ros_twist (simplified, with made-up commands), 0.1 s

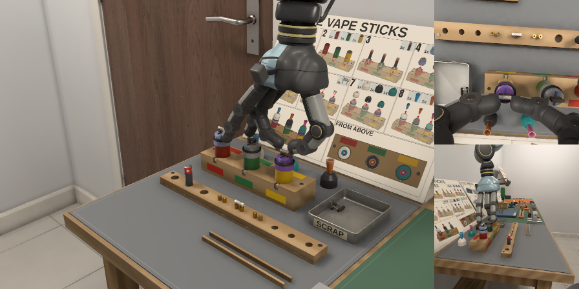R 681 135 97, -12 -2 -99, -13 99 0, 12, tips 0 -20 158, 30 106 171, 0 15 160, -30 105 171. Camera 145 -393 448, 54 73 -42, 79 -61 -3

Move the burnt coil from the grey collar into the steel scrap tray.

twist: {linear: {x: 0.000, y: 0.000, z: 0.000}, angular: {x: 0.00, y: 0.00, z: 0.00}}
gripper: {position: 0.022}
thumb: {thumb_x: 0.000, thumb_y: -0.028, thumb_z: -0.001}
index: {index_x: 0.000, index_y: 0.070, index_z: -0.050}
middle: {middle_x: 0.000, middle_y: 0.040, middle_z: 0.000}
ring: {ring_x: 0.000, ring_y: 0.070, ring_z: -0.045}
